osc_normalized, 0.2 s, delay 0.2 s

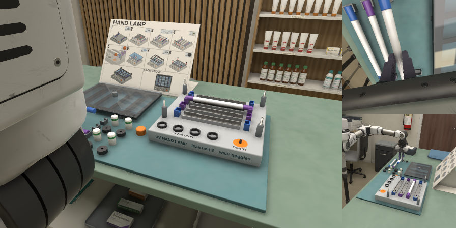R 624 344 83, 0 0 -100, 100 -1 0, 15. Base. Camera 145 -184 394, 82 32 -48, 36 -93 1

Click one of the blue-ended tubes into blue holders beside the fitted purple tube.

[0.120, -0.203, 0.087, 0.000, 0.000, 0.000, 1.00, 0.000, 0.000, 0.000]
